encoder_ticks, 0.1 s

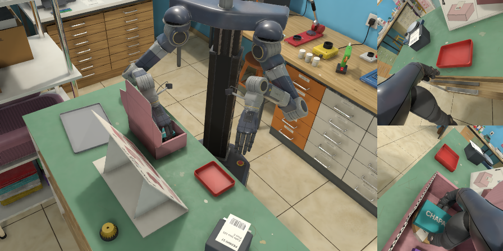R joints 55 47 -72 105 61 -78 -18, 463 -133 42, 0 0 -100, 60 80 0, 50, tips 15 13 124, 24 78 125, 6 78 125, -10 43 56, -22 42 51. L joints 54 47 -66 121 31 -98 35, 458 202 100, 0 0 -100, -100 0 0, 96, tips 15 12 123, 21 -106 124, 4 -106 125, -13 -107 122, -28 -104 102. Torso joints 569. Base. Camera 1471 286 1068, -71 -22 -67, -31 95 3
2669,2584,1233,3238,2739,1159,1841,50,15,13,124,24,78,125,6,78,125,-10,43,56,-22,42,51,2663,2578,1300,3420,2398,929,2444,96,15,12,123,21,-106,124,4,-106,125,-13,-107,122,-28,-104,102,569,0,0,2048

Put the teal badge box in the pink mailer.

2674,2573,1225,3235,2730,1167,1833,35,15,17,124,24,76,125,6,76,125,-11,43,55,-21,41,51,2663,2578,1300,3420,2398,929,2444,96,15,12,123,21,-106,124,4,-106,125,-13,-107,122,-28,-104,102,569,0,0,2048
